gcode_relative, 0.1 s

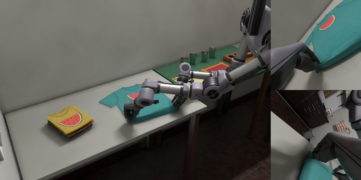R 439 10 839, 41 24 -88, -30 95 12, 0, tips 13 42 125, 21 51 126, 5 52 126, -11 47 122, -28 48 110. L 690 150 838, 16 7 -99, -59 81 -4, 0, tips 14 -41 125, 21 -56 127, 5 -52 127, -11 -47 122, -28 -49 109. Base. Camera 539 1263 1703, 10 -85 -52, -99 -11 -2

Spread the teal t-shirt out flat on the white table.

T1 G91 G1 X0.2 Y0.4 Z5.8 A0.7 B0.2 C0.0 S0.0
T2 G91 G1 X-0.2 Y-0.1 Z5.4 A-0.4 B-0.6 C0.0 S0.0
